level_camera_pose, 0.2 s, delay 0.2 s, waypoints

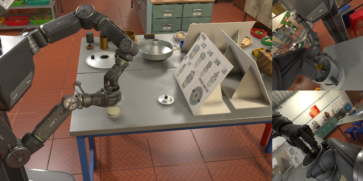R -113 695 1053, 52 12 85, 85 0 -52, 72, tips 13 -4 104, 18 81 105, 4 81 105, -10 81 102, -23 78 90. L -113 675 1055, 0 100 0, 77 0 64, 18, tips 12 -22 105, 22 -52 106, 5 -53 105, -8 -36 47, -18 -35 43. Base. Camera 836, 0 55 84, 100 0 0
R472674513552512585585500448072t500500500i500500500m500500500r500500500l500500500 L472669514500600500577500564018t500500500i500500500m500500500r500500500l500500500 B500500500

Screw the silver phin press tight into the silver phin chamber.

R472674513551512585586500449057t497521501i500490502m500494500r501496501 L472669514500600501494499600029t500504500i499492499m500492499r500502503l500502503
